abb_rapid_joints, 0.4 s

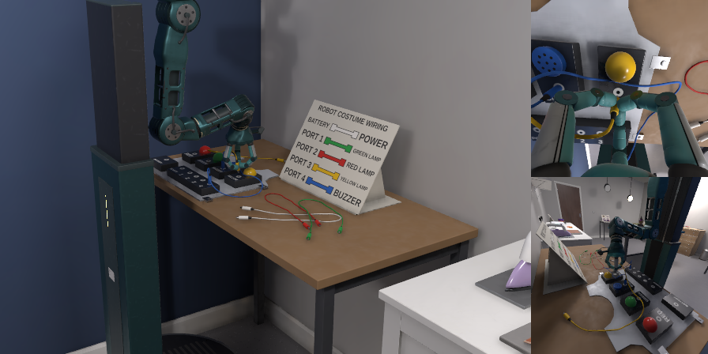R joints 0 -14 119 37 -88 117, 320 65 61, 0 0 -100, -40 -92 0, 6, tips 0 -14 138, 5 3 134, -12 7 139. Torso joints 812. Base. Camera -829 -1921 825, 50 80 -33, 85 -53 0
MoveAbsJ [0.4,-14.2,119.4,36.6,-87.6,117.2], vmax, fine, tool0;
g_MoveTo 5.9;
Set_thumb [0.0,-13.8,138.2];
Set_index [4.8,2.8,133.6];
Set_middle [-12.4,7.2,138.7];
Set_torso [811.8];
Set_base [0.0,0.0,0.0];

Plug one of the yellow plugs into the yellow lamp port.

MoveAbsJ [2.0,-14.2,121.8,37.0,-90.4,117.3], vmax, fine, tool0;
g_MoveTo 0.0;
Set_thumb [0.0,-4.9,131.4];
Set_index [4.3,2.5,133.6];
Set_middle [-1.0,-1.3,129.3];
